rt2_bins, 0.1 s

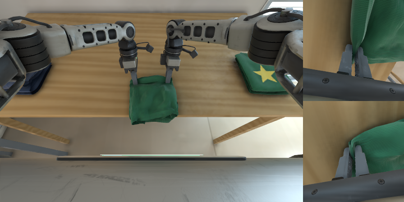R 475 -75 19, -34 7 -94, -94 -4 34, 8. L 464 74 21, -34 -10 -94, -94 -4 34, 8. Base. Head 0 62. Camera 104 0 500, 47 0 -88, 0 -100 0

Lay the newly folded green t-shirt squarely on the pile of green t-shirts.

0 127 127 138 129 126 125 243 126 128 138 128 127 126 245 128 128 128 128 128
